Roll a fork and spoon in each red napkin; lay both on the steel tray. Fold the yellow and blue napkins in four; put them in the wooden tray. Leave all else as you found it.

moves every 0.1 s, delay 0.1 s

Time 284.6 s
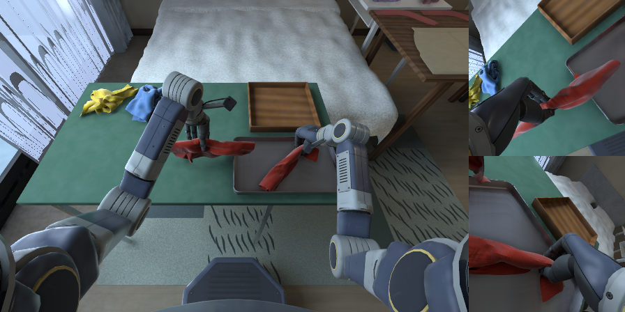C555 R561659364500600501455499590003t515532625i522552626m504549625r487547622l472549609e568631273 L476635350501593463501463407000t515465626i523449626m504450625r487452622l472451609e439620295 E500557

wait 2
Rt500502500i500499500m499503501r500503500l499502501
Rt500492500i500513501m499514501r499515502l496513503
Rt500481500i500524501m500530501r498531501l499531501
Rt500478499i499526499m500531499r500531500l502532499
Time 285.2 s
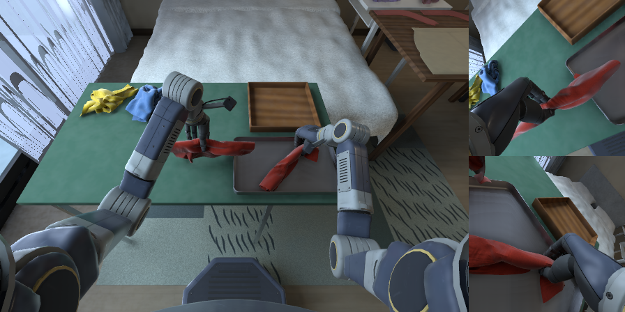C555 R561659364500600501456499590023t515525625i522564627m503563627r486563624l469564612e568631273 L476635350501593463501463407000t515465626i523449626m504450625r487452622l472451609e439620295 E500557

Ri499518498r501518498
Ri500511498r501509498l502510498
Rr501508499l501504499
Ri500503500r501508499l500503499
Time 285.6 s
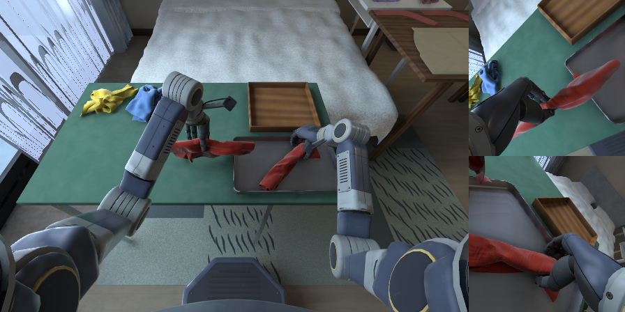C555 R561659364500600501456499590059t515510624i521583625m504584625r487582622l472586610e568631273 L476635350501593463501463407000t515465626i523449626m504450625r487452622l472451609e439620295 E500557

Rr500507499l500502499
Rl500501500
hold
Rr500501500l500499500
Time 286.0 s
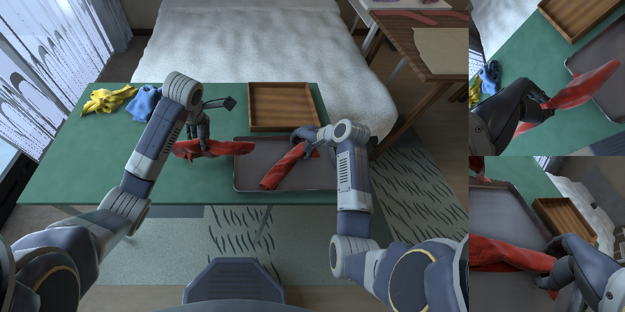C555 R561659364500600501456499590060t515509624i521584626m504584625r488588621l472588609e568631273 L476635350501593463501463407000t515465626i523449626m504450625r487452622l472451609e439620295 E500557

Rr500501501
Rr500500501
Rr500499501
Rr500498500
Rr500498500
Rr499498500
hold
Rr500499500
hold
R500500502
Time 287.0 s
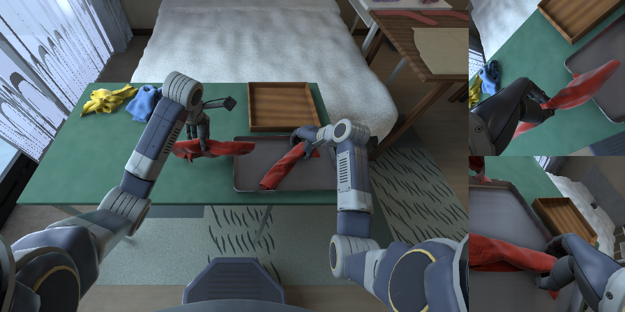C555 R561659364500600501456499590060t515509624i521584626m504584625r487585622l472587609e568631273 L476635350501593463501463407000t515465626i523449626m504450625r487452622l472451609e439620295 E500557

R500497502499501501500
R500493502499502501500
R499489501500503500500
R499486500500504500500
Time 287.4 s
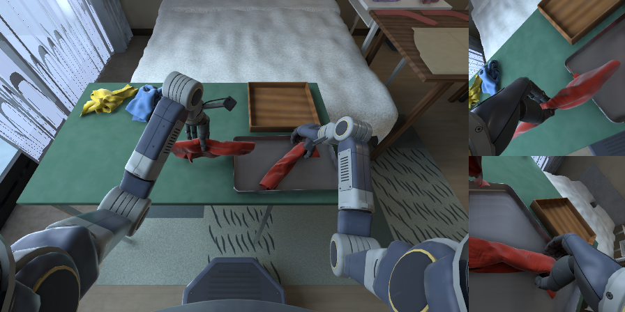C555 R561655364500600500458500591060t515509624i521584626m504584625r488585622l472587609e568630274 L476635350501593463501463407000t515465626i523449626m504450625r487452622l472451609e439620295 E500557

R498484500499505500500
R496485498499505500500
R492488496500505500500
R489492493500504500500
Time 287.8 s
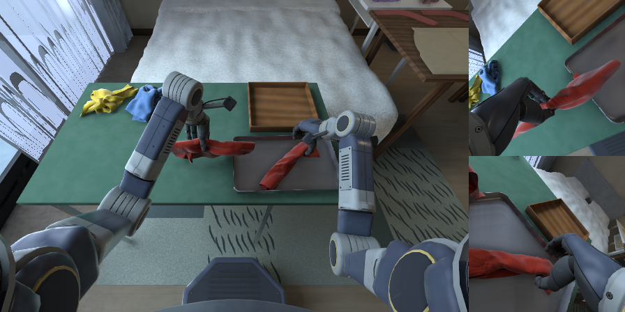C555 R559648362499600500465500594060t515509624i521584626m504584625r488585622l472587609e567630274 L476635350501593463501463407000t515465626i523449626m504450625r487452622l472451609e439620295 E500557

R486494491499504500500
R484496490499504500500
R483497489500504500500
R484498490500503500500
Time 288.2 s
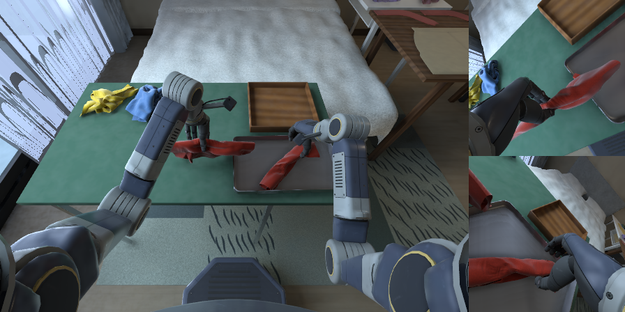C555 R553645357500600500471500596060t515509624i521584626m504584625r488585622l472587609e565632270 L476635350501593463501463407000t515465626i523449626m504450625r487452622l472451609e439620295 E500557

R486498491500502500500
R488499493499502500500
R491500495499502500500
R494501498
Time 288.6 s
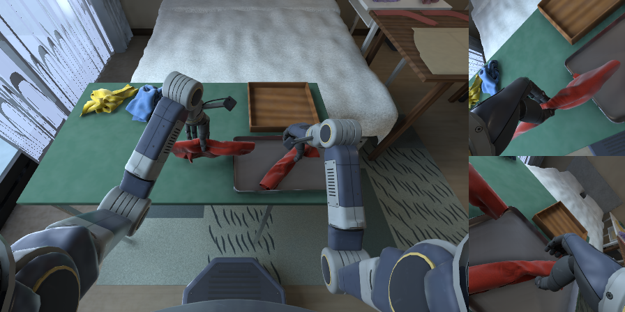C555 R548644353500600500474500597060t515509624i521584626m504584625r488585622l472587609e563633267 L477635350501593463501463407000t515465626i523449626m504450625r487452622l472451609e439620295 E500557

hold
hold
hold
R499502501500498500500t500495500i500505500m500505500r500505500l501503500 L499501501
R498503499500496500500 L496501499
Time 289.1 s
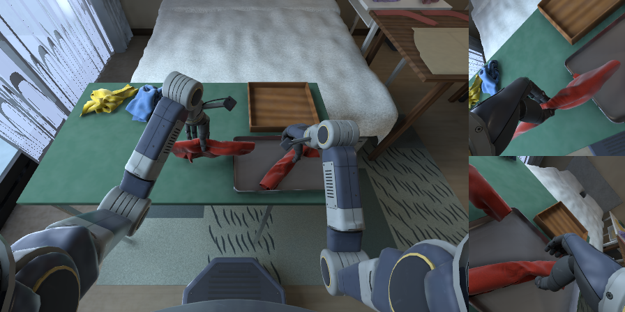C555 R547644352500600499473500596062t515508624i521585626m504585625r488586622l472588609e562633267 L476635350501593463501463407000t515465626i523449626m504450625r487452622l472451609e439620295 E500557

R497503498500493500500 L494501497
R496504497500490500500 L492500495
R496504496500488500500l500501500 L490500494
R495505495500487500500 L489500493
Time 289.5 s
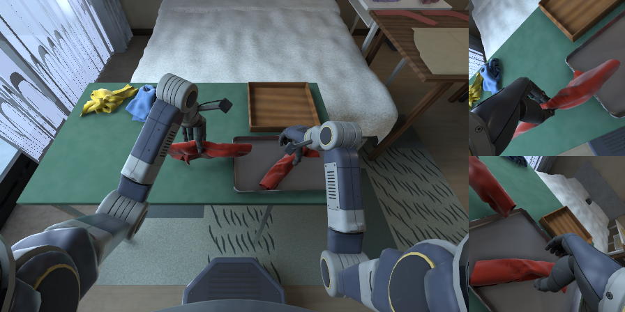C555 R546645350500600500461500592069t515505624i521589626m504589625r488590622l473590609e562633266 L473635347501593463501463407000t515465626i523449626m504450625r487452622l472451609e437622292 E500557

R495506495500486500500l499502500 L489500493
R495507495500486500500 L488500493
R495507496500487501500 L488500493
R495508496500488501500 L488500493
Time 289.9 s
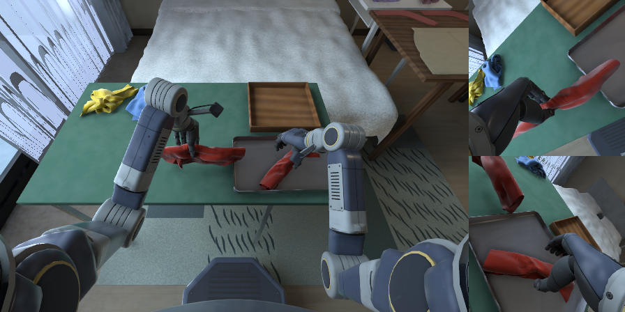C555 R544647347500600500443500582070t515504624i521589626m504589625r488590622l473590609e563633265 L468634343501593463501463407000t515465626i523449626m504450625r487452622l472451609e436624288 E500557

R496510496500490500500 L488501493
R496511497500491500500 L488501493
R497511498500492500500 L488501494
R497510499500493500500 L490501495e494506486
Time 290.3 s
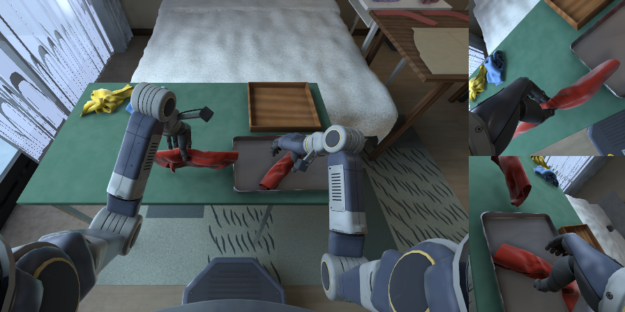C555 R542650345500600500432499573070t515504624i521589626m504589625r488590622l472590609e562633264 L462634339501593463501463407000t515465626i523449626m504450625r487452622l472451609e434625284 E500557

R498508500500495500500 L493502497e493504488
R499507500499496500500 L495501499e495503490
Le498503491
hold
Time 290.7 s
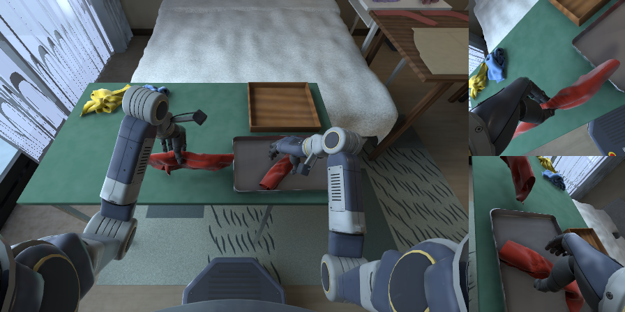C555 R542653344500600500427500569070t515504624i521589626m504589625r488590622l472590609e562633264 L460634337501593463501463407000t515465626i523449626m504450625r487452622l472451609e432626283 E500557

L500502502
L500502502
hold
hold
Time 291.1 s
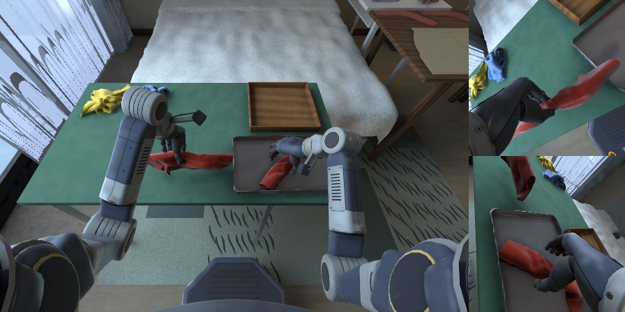C555 R542653344500600500428500569070t515504624i521589626m504589625r488590622l472590609e562633264 L460634337501593463501463407000t515465626i523449626m504450625r487452622l472451609e432626283 E500557

hold
hold
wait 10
R499504502
R499507502
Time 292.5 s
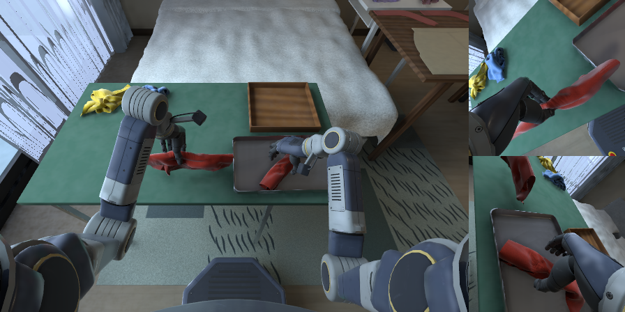C555 R542653344500600500428500569070t515504624i521589626m504589625r488590622l472590609e562633264 L460634337501593463501463407000t515465626i523449626m504450625r487452622l472451609e432626283 E500557

R500508502
R500508502
R500508502
R499508502
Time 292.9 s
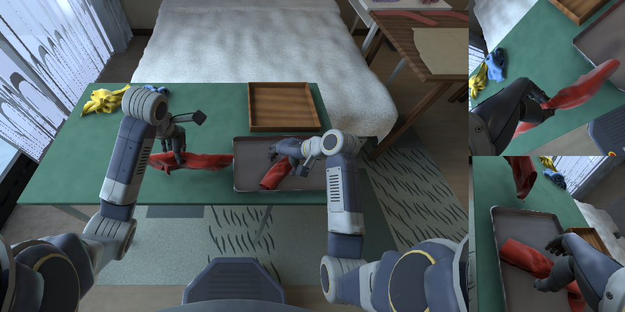C555 R542655344500600500428500569070t515504624i521589626m504589625r488590622l472590609e562634263 L460634337501593463501463407000t515465626i523449626m504450625r487452622l472451609e432626283 E500557

R499507502501500500500
R500507502
R500508502
R500508503
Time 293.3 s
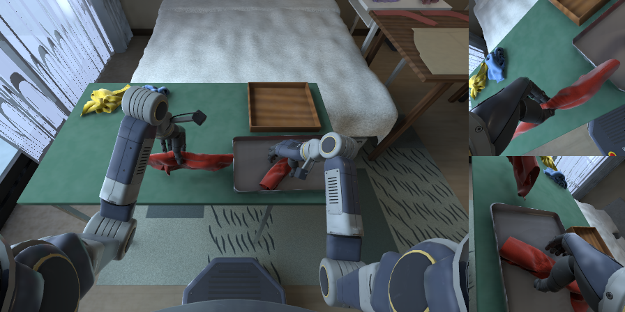C555 R542658345500600501428499569070t515504624i521589626m504589625r488590622l472590609e561634262 L460634337501593463501463407000t515465626i523449626m504450625r487452622l472451609e432626283 E500557

R499507503
hold
hold
Rt500502500m500499500r500499500l500499500
Rt500510500i500492500m500491500r500491500l500492500
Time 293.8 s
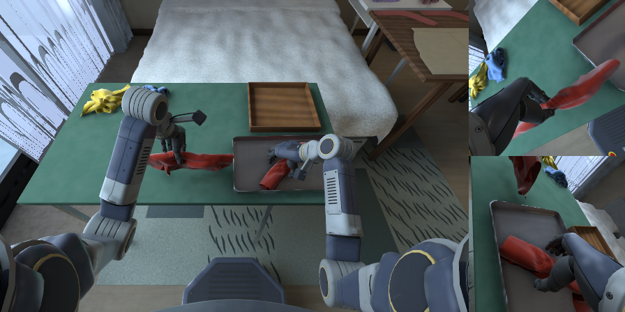C555 R541659345500600501428499569070t515504624i521589626m504589625r488590622l473590609e561634261 L460634337501593463501463407000t515465626i523449626m504450625r487452622l472451609e432626283 E500557

Rt500513500i500489500m500488500r500488500l500490500
Rt500512500i500489500m500488500r500488500l500492499
Rt500511500i500488500m500488500r500488500l500491499
Rt500499500i500499500m501500500r500494500l500496500
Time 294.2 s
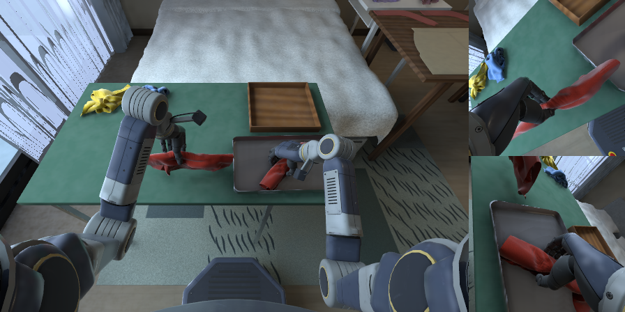C555 R541659345500600501428499569044t515517624i521578626m504576625r488577622l473579609e561634261 L460634337501593463501463407000t515465626i523449626m504450625r487452622l472451609e432626283 E500557

Rt500504499i500497499m500499499r500495500l500495500
Rt501509498i500495499m500497499r500496500l500495500
Rt501512498i500492499
hold
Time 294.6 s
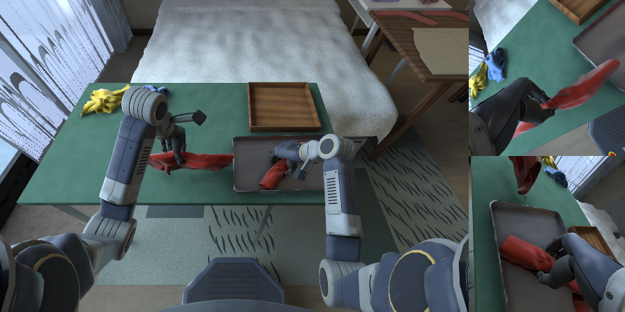C555 R541659345500600501428499569032t515525623i521571625m504572625r488570622l473571609e561634261 L460634337501593463501463407000t515465626i523449626m504450625r487452622l472451609e432626283 E500557

Rt500506500i500496500m500497500r500497500l500498500
Rt500504500i500497500m500497500r500497500l500497500
Rt500504500i500497500m500496500r500496500l500497500
Ri500497500m500496500r500496500l500496500
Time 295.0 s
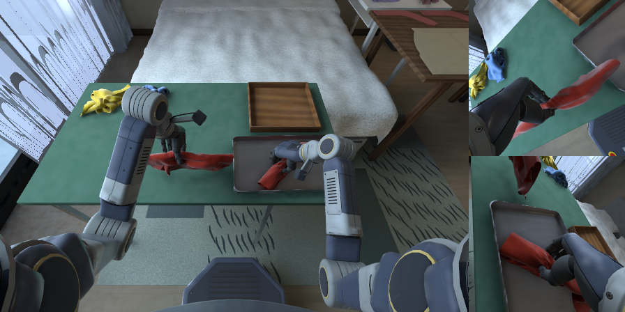C555 R541659345500600501428499569019t516532623i521566625m504568624r488566622l473568609e561634261 L460634337501593463501463407000t515465626i523449626m504450625r487452622l472451609e432626283 E500557

Rt499500500r500496500
Rt499498501i500499500r500497500l500496500
Rr500497500
Rt500497501
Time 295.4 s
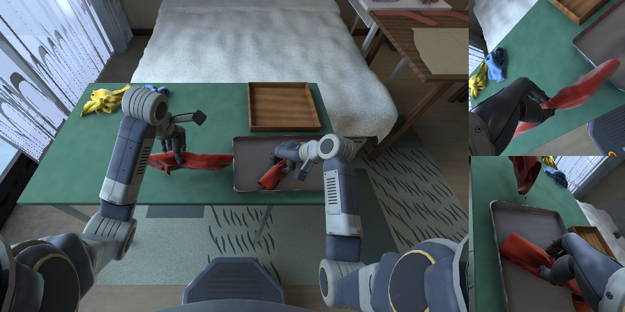C555 R541659345500600501428499569017t515532623i521564625m504565624r488562622l473563609e561634261 L460634337501593463501463407000t515465626i523449626m504450625r487452622l472451609e432626283 E500557

Rm500499501l500499500
Rr500499500l500499500
hold
R500502502500501500500r500499500l500499500
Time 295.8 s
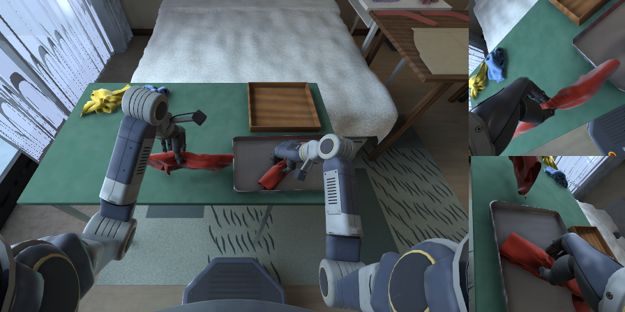C555 R541659345500600501428499569018t515530624i521564625m504564625r488560622l472562609e561634261 L460634337501593463501463407000t515465626i523449626m504450625r487452622l472451609e432626283 E500557

R499502503500502500500
R497502505499503500500
R496502506499504500500
R497502507500505500500
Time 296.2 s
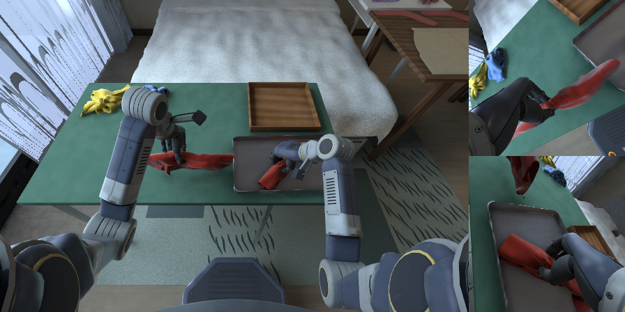C555 R541659346500600500430500572019t515530624i521564625m504564625r488559622l472561609e561634262 L460634337501593463501463407000t515465626i523449626m504450625r487452622l472451609e432626283 E500557

R497502507500506500500
R496502506500506500500t500499501
R496502506500506500500
R496502506500505500500
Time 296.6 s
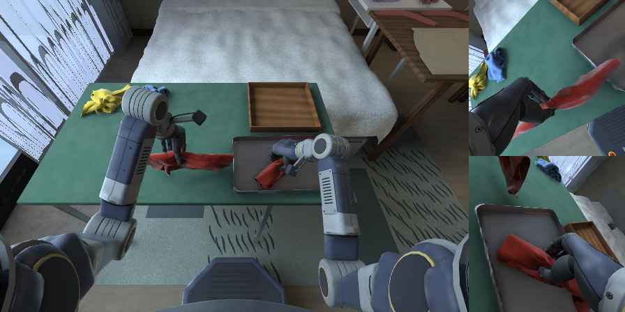C555 R539659348500600500437500578020t515529624i521564625m504564625r488559622l472561609e561634262 L460634337501593463501463407000t515465626i523449626m504450625r487452622l472451609e432626283 E500557

R496502507500505500500t500501500i500500501m500499500r500499500l500499500
R496503507500506500500
R497503506500506500500r500499500l500499500
R497502506500505500500t500502500i500498500m500499500r500498500l500498500
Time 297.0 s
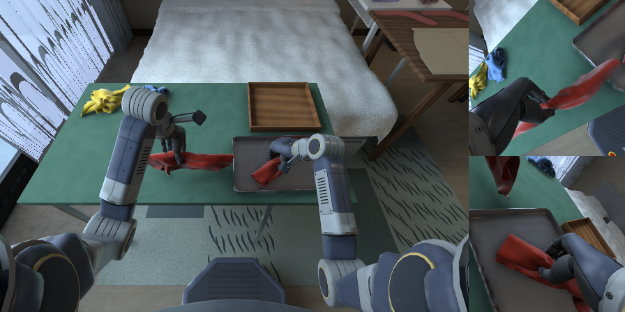C555 R538659350500600500444500583019t515529625i521564626m504563625r488558622l472560609e561634262 L460634337501593463501463407000t515465626i523449626m504450625r487452622l472451609e432626283 E500557

R497502507500505500500
R496502507500506500500m500499500
R497502507500506500500t500502500i500499500m500498500r500499500l500499500
R497502507500506500500i500499500r500499500
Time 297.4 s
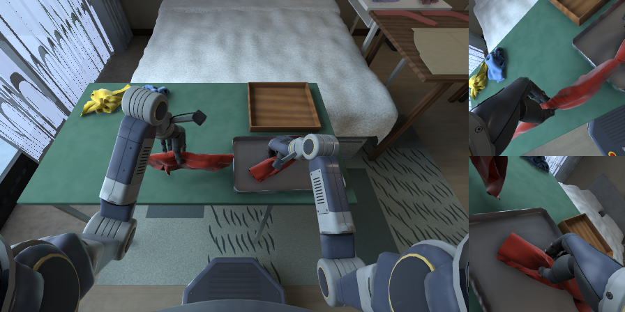C555 R536659352500600500451500587016t515530625i521562626m504562625r488557622l472558609e561634263 L460634337501593463501463407000t515465626i523449626m504450625r487452622l472451609e432626283 E500557

R497502507500506500500l500499500
R497503507500506500500t500502500i500498500m500499500r500498500l500498500
R497503507500505500500m500499500
R498503507500505500500m500498500
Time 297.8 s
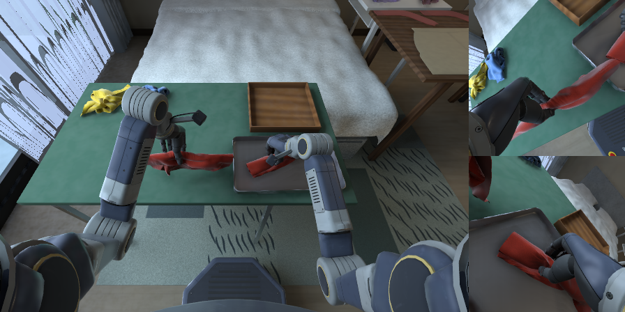C555 R535659354500600500459500591013t516532625i521561626m504560625r488555622l472557609e561634264 L460634337501593463501463407000t515465626i523449626m504450625r487452622l472451609e432626283 E500557

R498502507499506500500t499502499i500498500r500498500l500499500
R497502507500506500500t499503499m500498500e500502490
R497502507500506500500l500499500
R498502507500507500500
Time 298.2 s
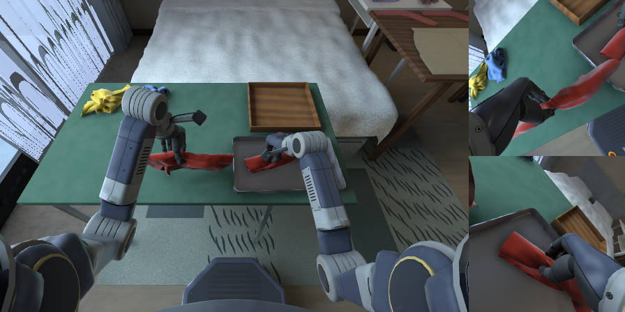C555 R534659356500600500468500595011t515532625i521560626m504558625r488554622l472556609e562633266 L460634337501593463501463407000t515465626i523449626m504450625r487452622l472451609e432626283 E500557

R497503507500506500500
R498503508500506500500
R499502508500506500500
R498502507500507500500
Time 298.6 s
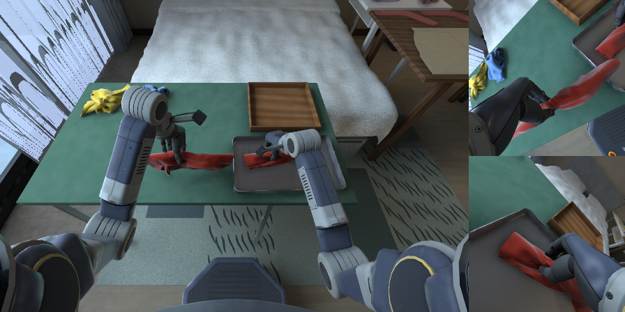C555 R534659359500600500477500597010t515533624i521559626m504557625r488553622l472555609e562633268 L460634337501593463501463407000t515465626i523449626m504450625r487452622l472451609e432626283 E500557

R498502507500507500500l500499500
R498502507500506500500
R498503508500506500500
R499503508500507500500i500498499r500499500
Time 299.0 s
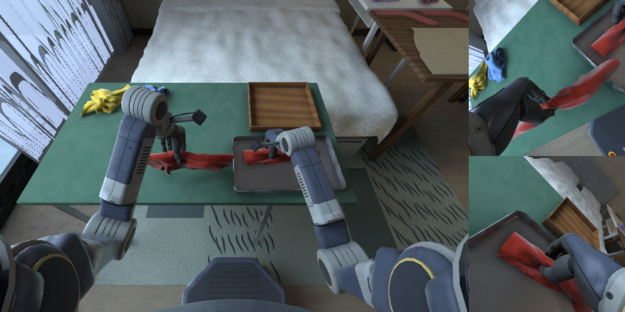C555 R533659361500600500487500599010t515533624i521559626m504557625r488553622l472554609e562632270 L460634337501593463501463407000t515465626i523449626m504450625r487452622l472451609e432626283 E500557

R499502508500507500500
R499502507500506500500
R499502508500506500500
R498502507500505500500
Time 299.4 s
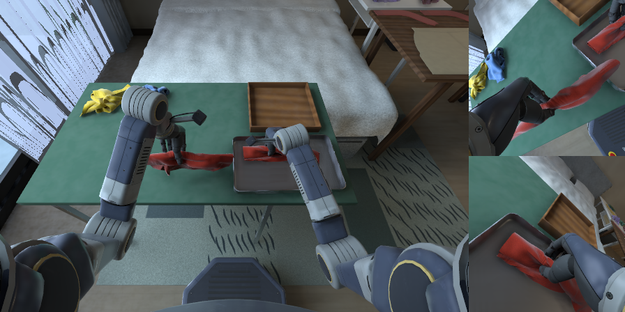C555 R533659363500600500497500600010t515533624i521558625m504557625r488553622l472554609e562632273 L460634337501593463501463407000t515465626i523449626m504450625r487452622l472451609e432626283 E500557

R499502506500504500500
R499503504500503500500
hold
hold
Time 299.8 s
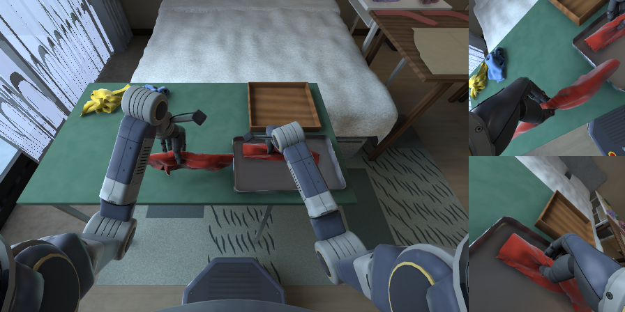C555 R532659365500600500503500600009t515533624i521558625m504557625r488553622l472554609e561631274 L460634337501593463501463407000t515465626i523449626m504450625r487452622l472451609e432626283 E500557

hold
hold
hold
R500503501
hold
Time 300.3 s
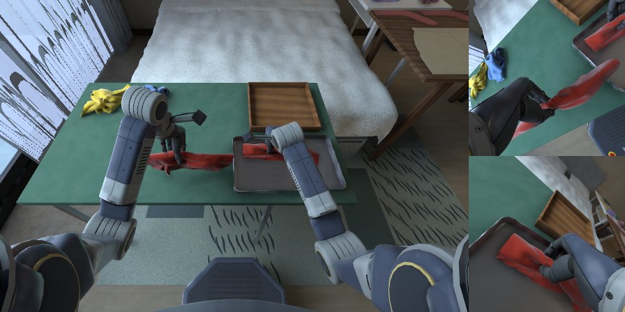C555 R532659365500600500503500600009t515533624i521558625m504557625r488553622l472554609e561631274 L460634337501593463501463407000t515465626i523449626m504450625r487452622l472451609e432626283 E500557

hold
hold
hold
hold
hold
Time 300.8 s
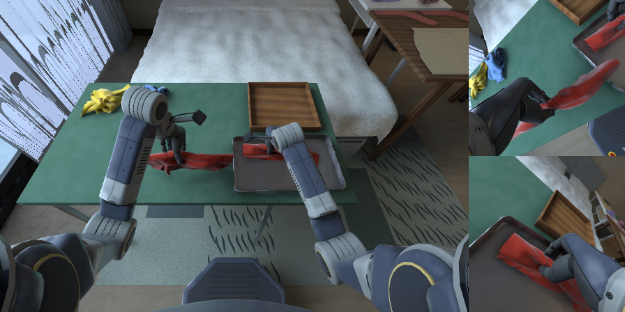C555 R533659365500600500503500600009t515533624i521558625m504557625r488553622l472554609e561631274 L460634337501593463501463407000t515465626i523449626m504450625r487452622l472451609e432626283 E500557

hold
Rl500501500
Rt500498500i500504500m500504500r500506500l500506501
R499502501t500491500i500511500m500511500r500511500l499514501
Rt500488500i500514500m500514500r500520500l500516500
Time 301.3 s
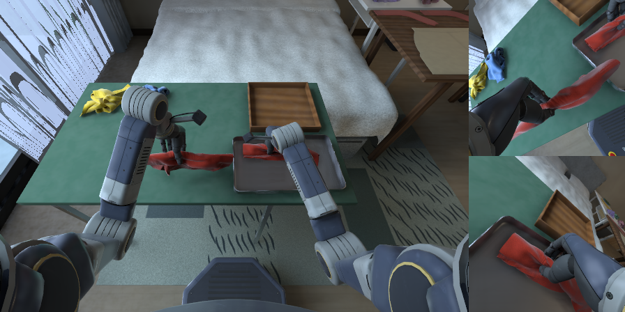C555 R532659365500600500503500600016t515531624i521562625m504562625r488558622l472561610e561631274 L460634337501593463501463407000t515465626i523449626m504450625r487452622l472451609e432626283 E500557

Rt500490500m500512500l501513500
Rm500506500l501509499
hold
hold
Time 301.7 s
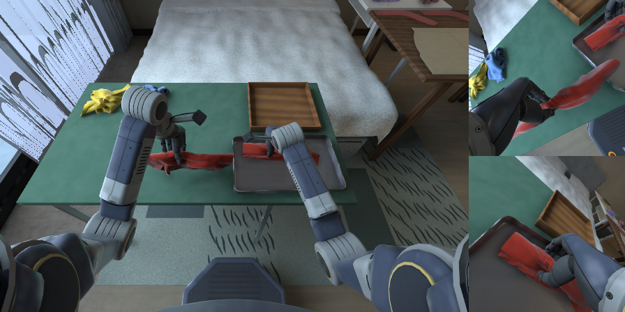C555 R532659364500600500503500600037t514521624i521573625m504573625r487573622l472575609e561631274 L460634337501593463501463407000t515465626i523449626m504450625r487452622l472451609e432626283 E500557

hold
hold
hold
R500502501
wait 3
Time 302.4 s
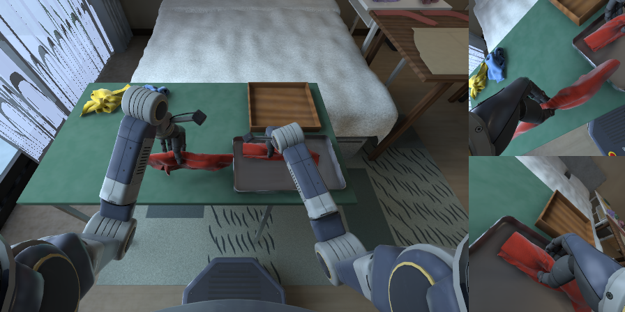C555 R533659364500600500503500600037t514521624i521573625m504573625r487574622l472576609e561631273 L460634337501593463501463407000t515465626i523449626m504450625r487452622l472451609e432626283 E500557

R499502502
R499497502
R500491501
R500484501
R501480501499499500500
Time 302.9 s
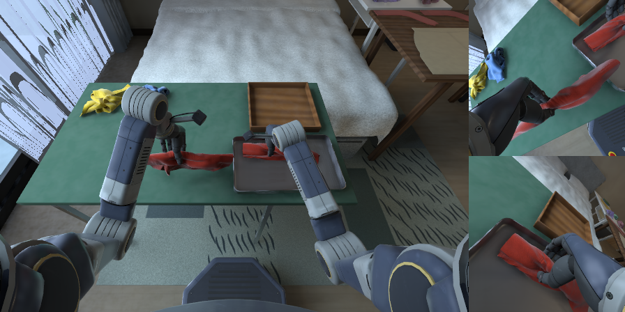C555 R533654364500600500503500600037t514521624i521573625m504573625r487574622l472576609e562631275 L460634337501593463501463407000t515465626i523449626m504450625r487452622l472451609e432626283 E500557

R505477500
R510478499499498500500
R518483498500496500500
R526489496500494500500
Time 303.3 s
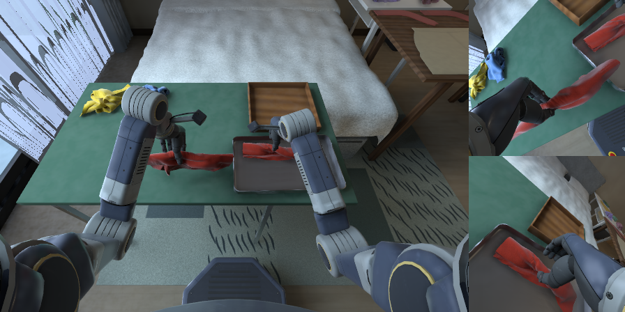C555 R537644363500600500500500600037t514521624i521573625m504573625r487574622l472576609e563630277 L460634337501593463501463407000t515465626i523449626m504450625r487452622l472451609e432626283 E500557

R530492495500493500500
R532493495500493500500
R532494495499493500500
R532494495499493499500
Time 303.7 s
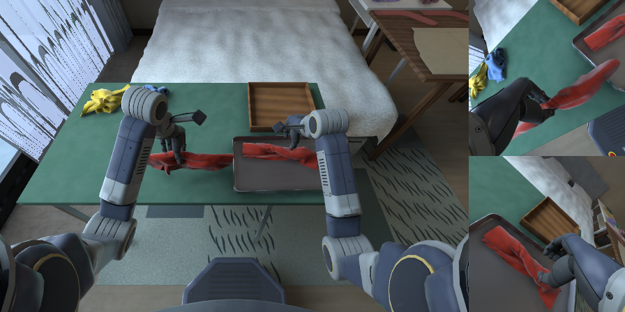C555 R551640360500600500489500599037t514521624i521573625m504573625r487574622l472576609e565631274 L460634337501593463501463407000t515465626i523449626m504450625r487452622l472451609e432626283 E500557

R532493495500493499500
R532493495500493500500
R532493495500493500500
R532493496500493500500
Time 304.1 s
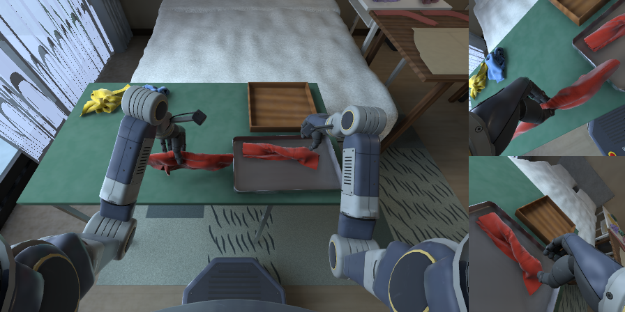C555 R565636357500600500479500598037t514521624i521573625m504573625r487574622l472576609e569630274 L460634337501593463501463407000t515465626i523449626m504450625r487452622l472451609e432626283 E500557

R532494495499493500500
R532494495499493500500
R529494496500494500500
R524495497500495500500
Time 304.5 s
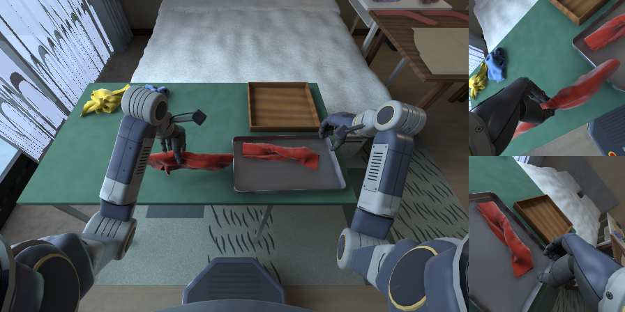C555 R578633354500600500469500595037t514521624i521573625m504573625r487574622l472576609e573628276 L460634337501593463501463407000t515465626i523449626m504450625r487452622l472451609e432626283 E500557

R519496498500496500500
R514498499499497500500
R507500500
hold
